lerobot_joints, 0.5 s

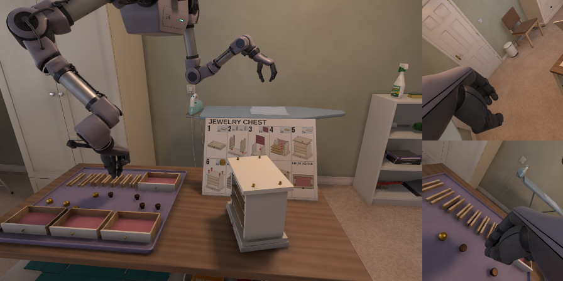R joints -54 48 101 86 -56 -123, 3 -410 930, 0 0 -100, -23 97 0, 0, tips 15 40 125, 21 53 126, 5 53 125, -11 40 66, -27 38 59. L joints -3 8 129 5 -83 -1, 447 299 1191, 11 6 -99, -99 8 -10, 25, tips 15 -27 124, 22 -67 125, 5 -66 125, -13 -67 122, -32 -68 110. Torso joints 734. Base. Camera 575 -1016 1329, -30 89 -35, 95 31 -2
{"right_j1.pos": -54.2, "right_j2.pos": 47.8, "right_j3.pos": 100.5, "right_j4.pos": 85.6, "right_j5.pos": -55.5, "right_j6.pos": -123.1, "right_grip.pos": 0, "right_thumb_x.pos": 15.1, "right_thumb_y.pos": 40.0, "right_thumb_z.pos": 124.5, "right_index_x.pos": 20.9, "right_index_y.pos": 52.7, "right_index_z.pos": 126.0, "right_middle_x.pos": 5.0, "right_middle_y.pos": 53.5, "right_middle_z.pos": 125.3, "right_ring_x.pos": -11.3, "right_ring_y.pos": 40.1, "right_ring_z.pos": 66.1, "right_little_x.pos": -27.0, "right_little_y.pos": 37.5, "right_little_z.pos": 59.5, "left_j1.pos": -2.9, "left_j2.pos": 8.2, "left_j3.pos": 129.1, "left_j4.pos": 5.5, "left_j5.pos": -83.1, "left_j6.pos": -0.5, "left_grip.pos": 26, "left_thumb_x.pos": 15.4, "left_thumb_y.pos": -26.9, "left_thumb_z.pos": 124.2, "left_index_x.pos": 22.2, "left_index_y.pos": -66.8, "left_index_z.pos": 125.2, "left_middle_x.pos": 5.0, "left_middle_y.pos": -66.4, "left_middle_z.pos": 125.2, "left_ring_x.pos": -12.5, "left_ring_y.pos": -66.6, "left_ring_z.pos": 121.9, "left_little_x.pos": -32.4, "left_little_y.pos": -67.7, "left_little_z.pos": 109.7, "t1.pos": 734.1, "forward.pos": 0.0, "left.pos": 0.0, "turn_left.pos": 0.0}

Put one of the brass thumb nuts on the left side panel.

{"right_j1.pos": -55.7, "right_j2.pos": 43.2, "right_j3.pos": 90.3, "right_j4.pos": 89.3, "right_j5.pos": -54.0, "right_j6.pos": -136.4, "right_grip.pos": 33, "right_thumb_x.pos": 15.1, "right_thumb_y.pos": 23.2, "right_thumb_z.pos": 124.5, "right_index_x.pos": 22.4, "right_index_y.pos": 70.4, "right_index_z.pos": 125.1, "right_middle_x.pos": 5.0, "right_middle_y.pos": 70.1, "right_middle_z.pos": 125.1, "right_ring_x.pos": -11.5, "right_ring_y.pos": 40.4, "right_ring_z.pos": 66.4, "right_little_x.pos": -27.1, "right_little_y.pos": 37.7, "right_little_z.pos": 59.9, "left_j1.pos": -2.8, "left_j2.pos": 8.2, "left_j3.pos": 129.1, "left_j4.pos": 5.5, "left_j5.pos": -83.1, "left_j6.pos": -0.5, "left_grip.pos": 26, "left_thumb_x.pos": 15.3, "left_thumb_y.pos": -27.0, "left_thumb_z.pos": 124.2, "left_index_x.pos": 22.4, "left_index_y.pos": -67.1, "left_index_z.pos": 125.8, "left_middle_x.pos": 5.0, "left_middle_y.pos": -66.2, "left_middle_z.pos": 124.9, "left_ring_x.pos": -12.8, "left_ring_y.pos": -66.6, "left_ring_z.pos": 121.9, "left_little_x.pos": -32.4, "left_little_y.pos": -67.8, "left_little_z.pos": 109.7, "t1.pos": 734.0, "forward.pos": 0.0, "left.pos": -0.2, "turn_left.pos": 0.0}
